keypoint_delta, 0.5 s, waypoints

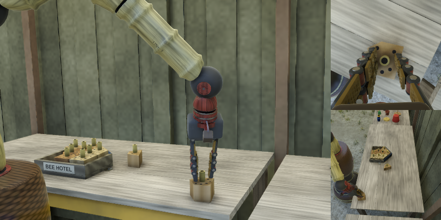R 97 335 1049, -2 95 33, 100 1 4, 32. Camera 416, 0 15 99, 100 3 0

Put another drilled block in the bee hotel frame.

R500500499532500503468500501
